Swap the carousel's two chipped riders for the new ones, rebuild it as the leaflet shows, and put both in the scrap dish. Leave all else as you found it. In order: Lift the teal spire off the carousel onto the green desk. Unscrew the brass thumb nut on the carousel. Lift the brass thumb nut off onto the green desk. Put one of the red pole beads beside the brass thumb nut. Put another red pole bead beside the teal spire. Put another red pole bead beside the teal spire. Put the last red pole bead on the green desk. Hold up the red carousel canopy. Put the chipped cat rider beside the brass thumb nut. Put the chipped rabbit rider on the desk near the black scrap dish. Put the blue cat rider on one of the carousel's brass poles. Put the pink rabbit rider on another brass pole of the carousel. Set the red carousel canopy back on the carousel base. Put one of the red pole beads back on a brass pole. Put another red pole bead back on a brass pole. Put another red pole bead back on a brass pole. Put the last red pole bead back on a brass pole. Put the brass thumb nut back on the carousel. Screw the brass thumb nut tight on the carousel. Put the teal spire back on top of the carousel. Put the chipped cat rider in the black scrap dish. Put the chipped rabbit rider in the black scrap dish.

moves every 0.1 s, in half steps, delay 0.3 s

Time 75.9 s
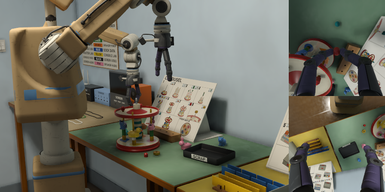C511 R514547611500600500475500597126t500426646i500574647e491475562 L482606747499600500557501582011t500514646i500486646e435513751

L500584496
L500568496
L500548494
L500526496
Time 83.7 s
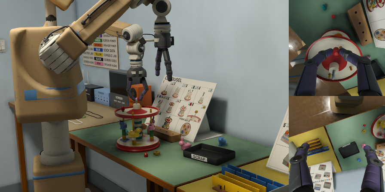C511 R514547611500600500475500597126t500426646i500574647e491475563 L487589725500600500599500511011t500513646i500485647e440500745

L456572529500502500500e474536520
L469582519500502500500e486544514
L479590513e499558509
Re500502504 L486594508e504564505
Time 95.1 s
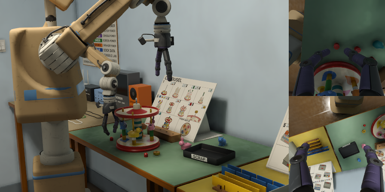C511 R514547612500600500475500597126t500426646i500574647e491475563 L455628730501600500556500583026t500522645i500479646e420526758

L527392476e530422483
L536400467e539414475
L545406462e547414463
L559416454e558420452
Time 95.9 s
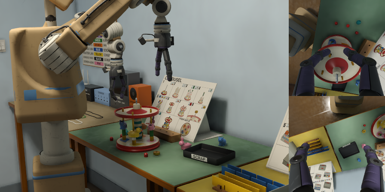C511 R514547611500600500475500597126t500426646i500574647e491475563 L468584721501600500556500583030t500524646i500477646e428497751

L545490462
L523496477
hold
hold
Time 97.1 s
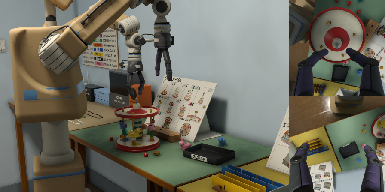C511 R514547611500600500475500597126t500426646i500574647e491475563 L487581706500600500557500582043t500531646i500471647e446492736

L497514497
L497502497
hold
hold
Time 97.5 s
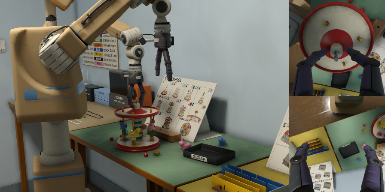C511 R514547612500600500475500597126t500426646i500574647e491475563 L487593706500600500557500582045t500532646i500469646e449499737

Lt500495500i500505500
hold
Lt500494500i500505500
Lt500494500i500505500
Lt500494500i500505500
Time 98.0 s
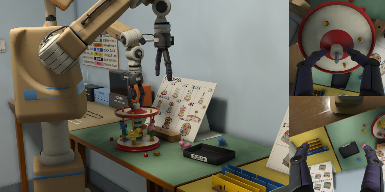C511 R514547611500600500475500597126t500426646i500574647e491475563 L487594706500600500557500582044t500531646i500470646e450500737

Lt500494500i500505500
Lt500494500i500505500
Lt500499500i500505500
Lt500495498i500507498
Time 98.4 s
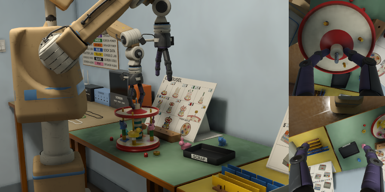C511 R514547611500600500475500597126t500426646i500574647e491475563 L487594706500600500557500583030t500523646i500476646e450500737

Lt500487495i500519493
Lt500478490i500528486
Lt500478490i500530485
Lt500478490i500531485
L498492496
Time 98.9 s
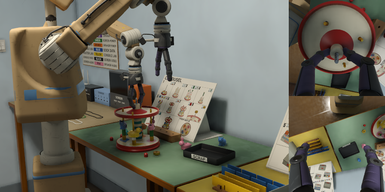C511 R514547611500600500475500597126t500426646i500574647e491475563 L487594706500600500557500583022t500519646i500480646e450500737

L499484498
L497476499
L497472497
L498464496e495476493
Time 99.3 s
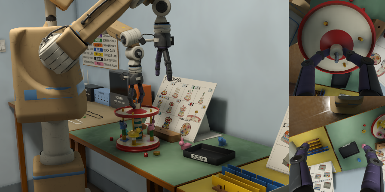C511 R514547611500600500475500597126t500426646i500574647e491475563 L487593706500600500557500582022t500518646i500480646e449499737

L498448496e492468490
L497428497e485460491
L497412499e480452489
L497406499e476440480
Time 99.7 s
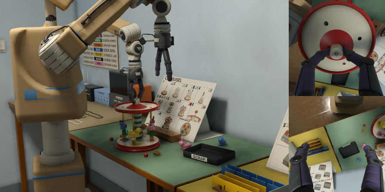C511 R514547612500600500475500597126t500426646i500574647e491475563 L487587706500600500557500583022t500518646i500480646e448496737

L495412515e472444484
L493416540e461450490
L490432554e461458495
L492450553
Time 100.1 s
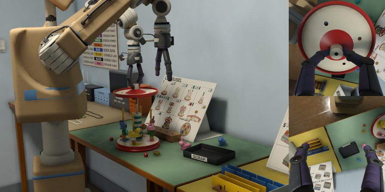C511 R514547611500600500475500597126t500426646i500574647e490475563 L487569707501600500557500582022t500518646i500480646e443485735

L494470537
L495488515
hold
hold
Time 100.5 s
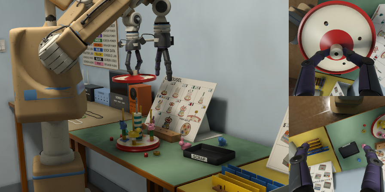C511 R514547612500600500475500597126t500426646i500574647e491475563 L485556718500600499557500582022t500518646i500480646e434476734

hold
hold
hold
B500500505
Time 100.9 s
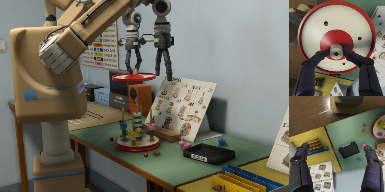C511 R514547611500600500475500597126t500426646i500574647e491475563 L485556719500600500557500582022t500518646i500480646e433476735

B501500513
B501500522
B501500531
B502500540
B502500548
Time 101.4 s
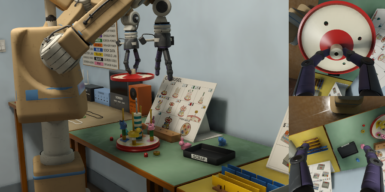C511 R514547614500600500472500596126t500426646i500574647e492475564 L483556721500600500554500584022t500518646i500480646e431476735

B502500554
B503500563
B503500567
B503500573
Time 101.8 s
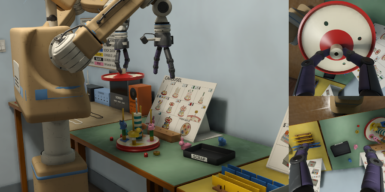C511 R515547628500600500460500592126t500426646i500574647e498475574 L469556730500600500543500590022t500518646i500480646e418476737

B503500576
B504500579
B504499581
B503499581
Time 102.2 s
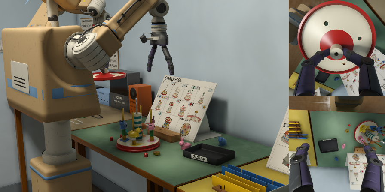C511 R512547650500600500442500581126t500426646i500574647e507475593 L446556739500600500523500597022t500518646i500480646e395476736

B503500580
B504500577
B504500575
B503500572
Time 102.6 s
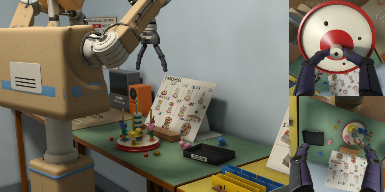C511 R503547673500600500424500565126t500426646i500574647e512475617 L417556744500600500499500600022t500518646i500480646e368476728

B503500566
B503500558
B502500552
B502500546
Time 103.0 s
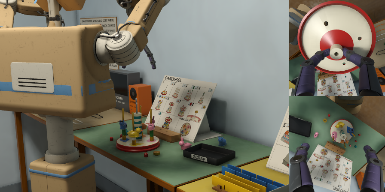C511 R489547693500600499411500546126t500426646i500574647e511475640 L390556743500600500476500597022t500518646i500480646e345476716

B502500537
B501500528
B500500519
B500500509
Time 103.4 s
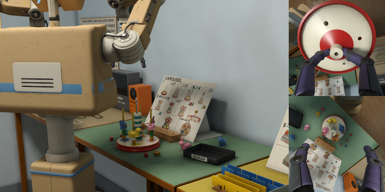C511 R478547704500600500405500532126t500426646i500574647e507475656 L372556738500600500462500592022t500518646i500480646e332476704

hold
hold
hold
hold
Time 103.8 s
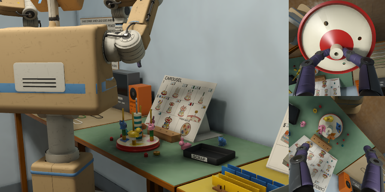C511 R474547707500600500404500527126t500426646i500574647e505475662 L366556736500600500457500590022t500518646i500480646e327476699

R500498496500498500500t500501500i500499500
R499504498502488499500t500512500i500488500e496498500
R497512499504476498500e494492496
R497516499504468498500t500511499i500489499e493492494
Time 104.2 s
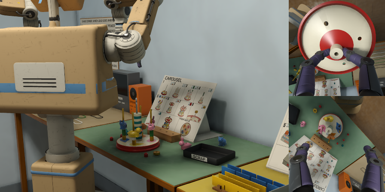C511 R474547707500600500404500527126t500426646i500574647e504475662 L367556736500600500457500590022t500518646i500480646e327476699

R497516499503464497500t500507499i500490499e493496499
R497520499503458497500t500506500i500489500
R496524500505454496500t500505500i500488500
R496526500504450494500t500506500i500488500
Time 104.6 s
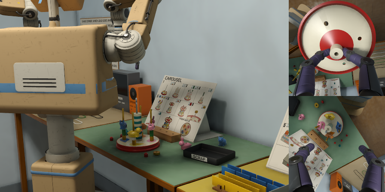C511 R473550708502600502400501508105t500439646i500560647e504473661 L367556736500600500457500590022t500518646i500480646e327476699

R496526500504448494500t500507500i500488500
R497526499504448494500t500508500i500488500
R497526499504448494500t500508500i500488500
R497524499503450492500t500508500i500488500
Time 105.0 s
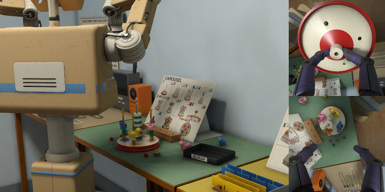C511 R472556708504600505404506473083t500446646i500546647e503474662 L367556736500600500457500590022t500518646i500480646e327476699

R497524499503452492500t500508500i500490500
R497526497501452493500t500508500i500495500e489502505
R498528496501448491500t500511500i500496500
R501526497502448490500t500512500i500498500
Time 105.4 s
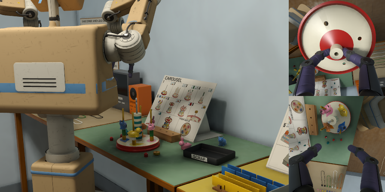C511 R471562709507599509422511438060t500456646i500533647e502475663 L367556736500600500457500590022t500518646i500480646e327476699

R501526497502450490500t500504499i500492498
R501526497500450489500t500514496i500476492
R498526496500450489500t500504499i500494499
R500526496500450489500t500514497i500487496
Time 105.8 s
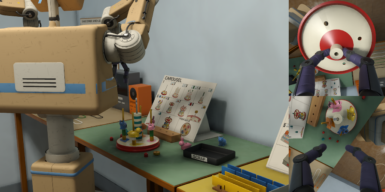C511 R471569709510598514457517411041t500470646i500527646e500476664 L367556736500600500457500590022t500518646i500480646e327476699

R500526496499452487500t500496502i500514504
R501526497499452487500t500495502
R501526497499452487500e482506508
R500526496499452487500e479506507
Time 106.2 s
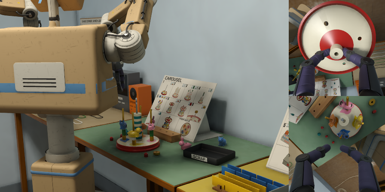C511 R471575709512598517491518402017t500479643i500513643e498477666 L367556736500600500457500590022t500518646i500480646e327476699

R500526496498450486500
R500526496498450486500
R501526497498452486500
R503526497498452486500e492522516
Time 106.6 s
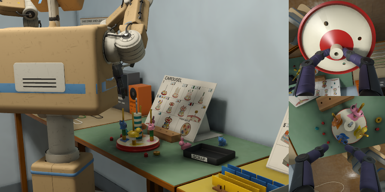C511 R471581709515597521529516406038t500472646i500527646e494478667 L367556736500600500457500590022t500518646i500480646e327476699

R500524496496454486500e496524517
R500520496496462486500e493520514
R501516497497470488500e494518511
R501512497499474492500e498516510
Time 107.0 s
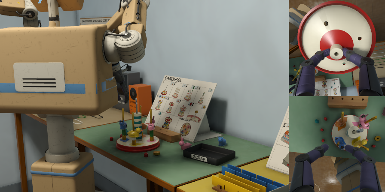C511 R471588709518595525563509423038t500472646i500527646e491481670 L367556736500600500457500590022t500518646i500480646e327476699

R501510497500478494500e501516508
R502506495500488496500e503514507
hold
R501498497500500500500
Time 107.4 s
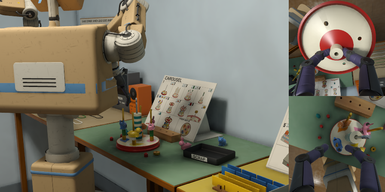C511 R470592709519594528581501441038t500472646i500527646e490486672 L367556736500600500457500590022t500518646i500480646e327476699

hold
hold
hold
hold
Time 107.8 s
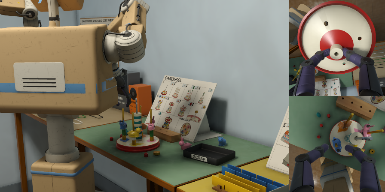C511 R471592709520594528582500442038t500472646i500527646e490486673 L367556736500600500457500590022t500518646i500480646e327476699

R502496495
R502494495
hold
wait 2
R501520497
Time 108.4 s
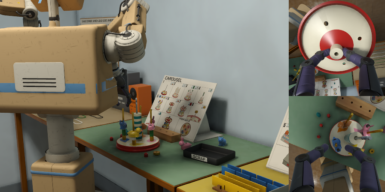C511 R471592709520594528582500442038t500472646i500527646e490486673 L367556736500600500457500590022t500518646i500480646e327476699

R500544500e500546522
R500560500e508570529
R501568497e517584530
R501570497e517590525
R503566497e511576517
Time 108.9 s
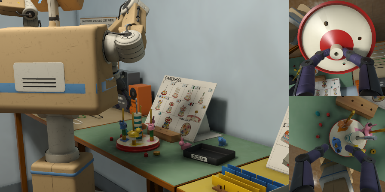C511 R471597709520594528582500442038t500472646i500527646e490491675 L367556736500600500457500590022t500518646i500480646e327476699

R500550496e498552510
R498532496e502540506
R500516496
hold
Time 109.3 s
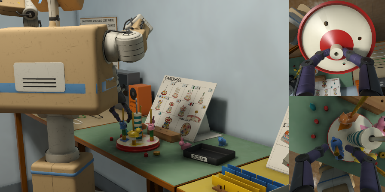C511 R471613710520594527581500442038t500472646i500527646e493508680 L367556736500600500457500590022t500518646i500480646e327476699

hold
hold
Rt500505500i500495500
hold
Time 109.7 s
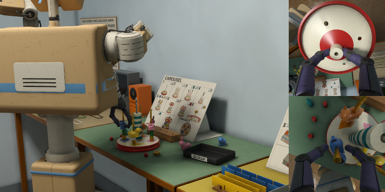C511 R470617709520594528582500442038t500472646i500527646e493513681 L367556736500600500457500590022t500518646i500480646e327476699

hold
Rt500505500i500495500
Ri500496500
Rt500505500i500495500
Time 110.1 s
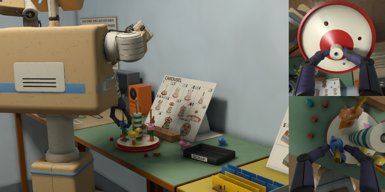C511 R470617709520594528582500442030t500476646i500523646e494513681 L367556736500600500457500590022t500518646i500480646e327476699

Rt500501499i500497499
Rt500505498i500491497
Rt500509496i500485494
Rt500511496i500485494
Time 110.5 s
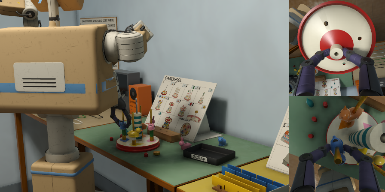C511 R470617709520594528582500442025t500480646i500521647e494513681 L367556736500600500457500590022t500518646i500480646e327476699

Ri500485495
R501496497
R501484497
R501462497
R501440497
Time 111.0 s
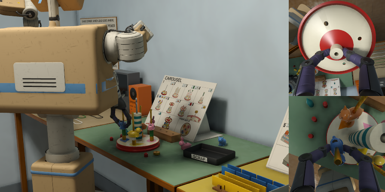C511 R470617709520594528582500442022t500480645i500519646e494513681 L367556736500600500457500590022t500518646i500480646e327476699

R501422497
R503410497
R503408497
R502410495
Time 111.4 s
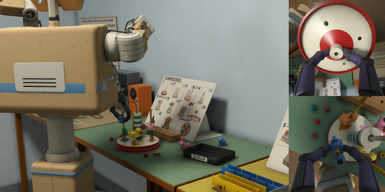C511 R470608710520594528582500442022t500480645i500519646e495508680 L367556736500600500457500590022t500518646i500480646e327476699

R502406495
R508410488500502500500e512438467
R517426478498504501500e512438462 Lt500479491i500532484
R528454462499520507500e524452464
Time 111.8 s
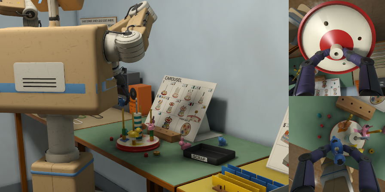C511 R471588709519594528582500442022t500480645i500519646e498494675 L367556736500600500457500590022t500518646i500480646e327476699

R539492447497544514500e545484477
R550522438495564519500e563514489
R553544435494574522500e568534496
R552556433491580521500e568544496
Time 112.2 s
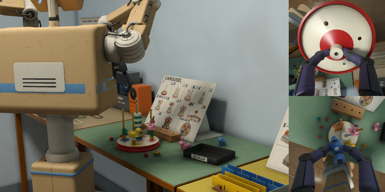C511 R475575703519595526574504433022t500480645i500519646e502481667 L366556736500600500457500590022t500519646i500480646e327476699

R549558432491582519500e566548492
R551558431491582515500e566550487
R552556433489582511500e567558483
R551560431489584509500
